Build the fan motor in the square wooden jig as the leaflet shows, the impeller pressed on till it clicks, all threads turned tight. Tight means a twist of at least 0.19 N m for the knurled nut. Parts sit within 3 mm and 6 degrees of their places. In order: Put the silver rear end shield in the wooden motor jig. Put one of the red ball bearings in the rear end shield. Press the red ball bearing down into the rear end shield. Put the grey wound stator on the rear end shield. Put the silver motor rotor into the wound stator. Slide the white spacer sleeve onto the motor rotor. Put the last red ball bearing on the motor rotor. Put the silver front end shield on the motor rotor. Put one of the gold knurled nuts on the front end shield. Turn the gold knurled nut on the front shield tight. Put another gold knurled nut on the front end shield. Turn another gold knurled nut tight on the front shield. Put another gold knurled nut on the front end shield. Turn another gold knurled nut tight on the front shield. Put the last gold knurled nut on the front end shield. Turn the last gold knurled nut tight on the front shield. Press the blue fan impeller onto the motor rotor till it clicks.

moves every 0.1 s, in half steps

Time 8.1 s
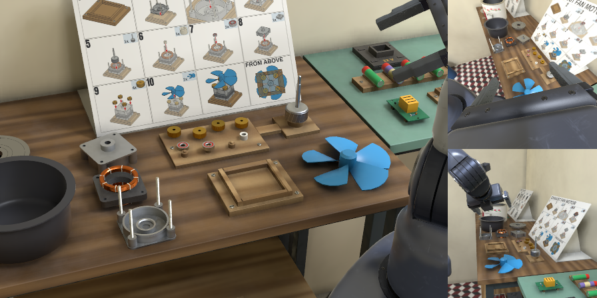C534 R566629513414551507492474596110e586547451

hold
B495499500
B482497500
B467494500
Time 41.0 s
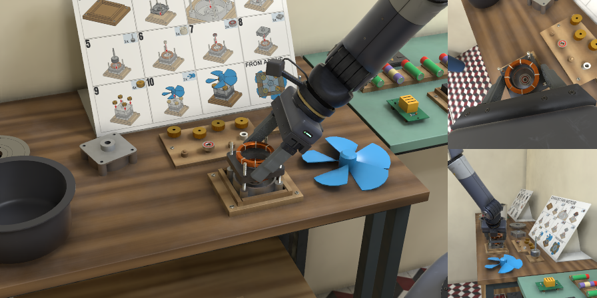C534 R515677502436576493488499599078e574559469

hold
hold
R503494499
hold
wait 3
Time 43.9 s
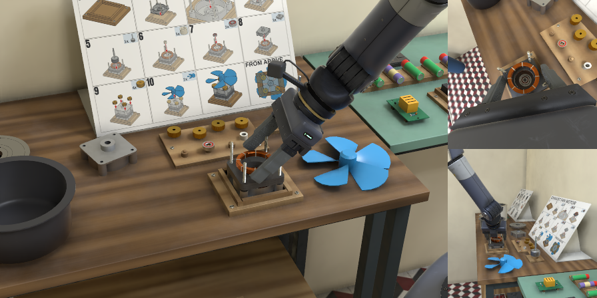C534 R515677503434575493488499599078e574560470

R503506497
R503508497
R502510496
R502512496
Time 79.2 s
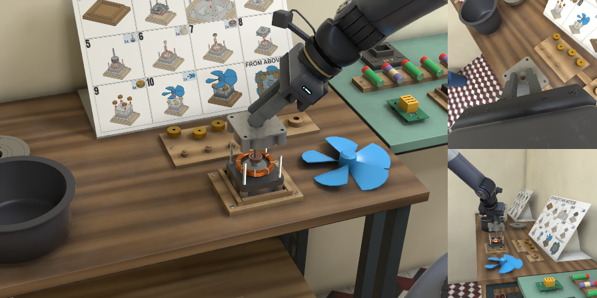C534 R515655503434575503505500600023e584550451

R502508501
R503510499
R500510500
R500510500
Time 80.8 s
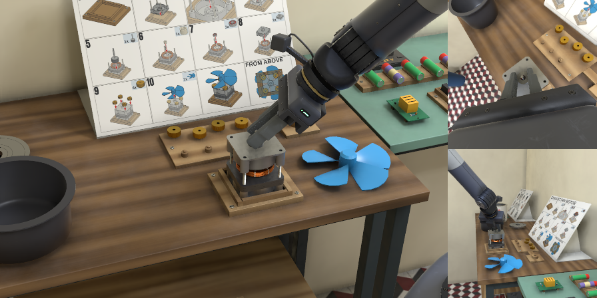C534 R515665503434575503505500600023e580553458

R500510500
R502510501
R502510501
R500510500
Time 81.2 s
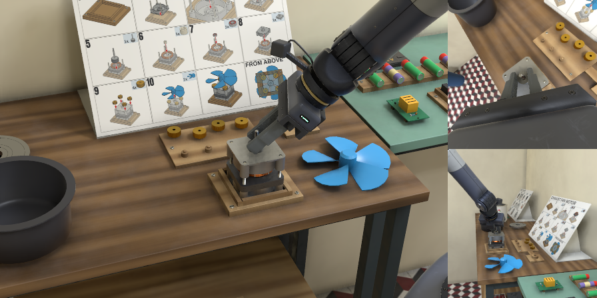C534 R515668503434575503505500600023e578554460

R500510500
R500510500
R500508500
R500504500
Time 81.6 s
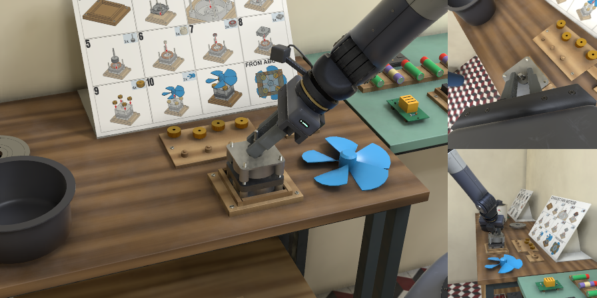C534 R515670503433575503505500600023e577555462

hold
hold
R500502500500500500513
R500500500
hold
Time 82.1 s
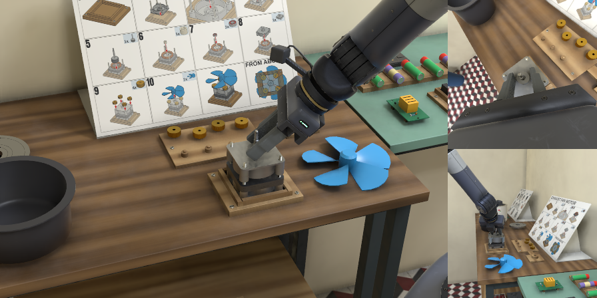C534 R515670503433575503505500600036e577555462

hold
hold
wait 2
R503468499
R499438502501498498500
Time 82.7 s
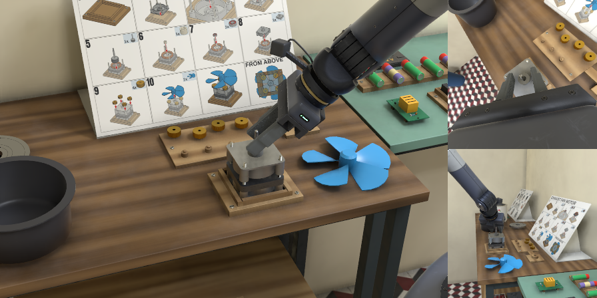C534 R515665503434575503504500600036e579554460

R488426512511484494500
R475436526524466486500
R463466540535448480500
R454496550543436477500
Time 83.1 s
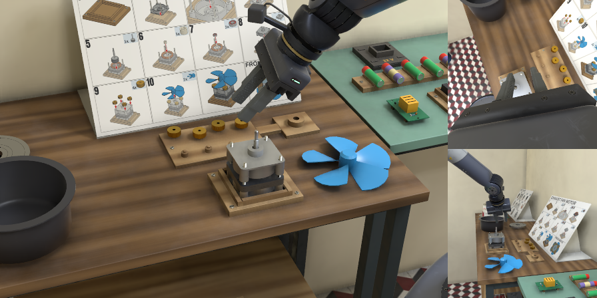C534 R508655510442581500473481594036e580552455

R453516551544428476500
R457522547541426477500
R461524544536426477500
R464524541534426478504
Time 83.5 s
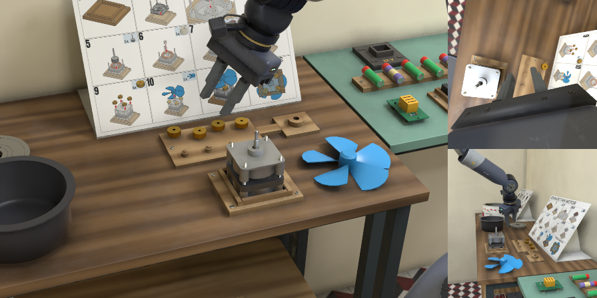C534 R499660520458591497424467556036e569559465

R468524538531424479500
R466526537529422480500
R467528540527420479500
R467530540524418480500
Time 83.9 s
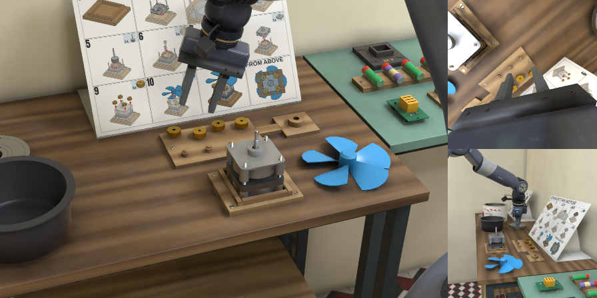C534 R491666529475597497403475494040e557569474

R468534538520420480500
R467538540518420479500
R467544540513420480500
R468550538512422479500
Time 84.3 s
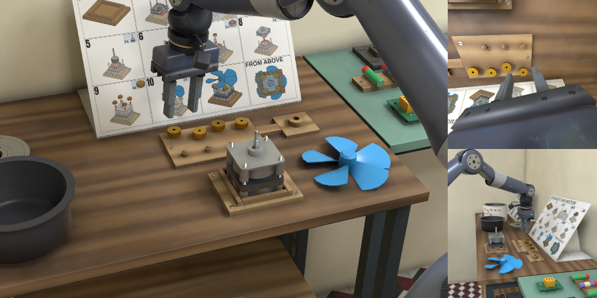C534 R483676538492600498423493436040e545585482

R477550527509438484500
R488542517505456489500
R497524507502476495500
hold
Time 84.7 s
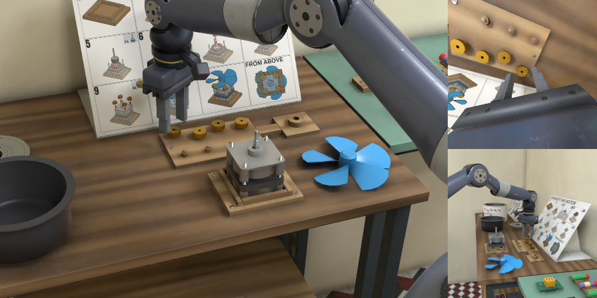C534 R481683541500600500444500417040e539598485

R501498498
hold
hold
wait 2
R502510501500500500494
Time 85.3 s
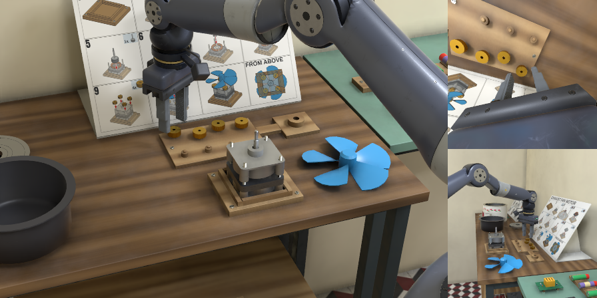C534 R481683541500600500444500417040e539598485

R502522501
R502524501
R503518499
R503510499
